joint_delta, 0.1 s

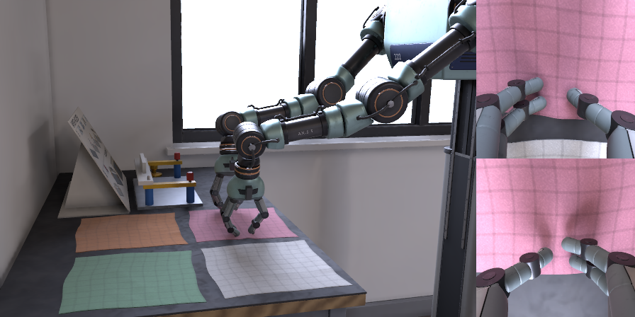R joints 40 -10 41 5 -79 7, 605 -91 18, 1 22 -98, 100 -4 1, 13, tips 0 -12 141, 12 15 144, -12 23 145. L joints 43 -8 35 6 -77 2, 613 101 18, 0 -21 -98, -100 4 -1, 24, tips 0 21 145, 12 -22 146, -12 -18 145. Torso joints 801. Base. Camera 874 1247 426, -21 -96 -19, -98 21 1

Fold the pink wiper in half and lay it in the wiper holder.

R501500499500500500513t500488504i500508503m500500502 L500500499500500500508t500503501i500499500m500491503 B500500500
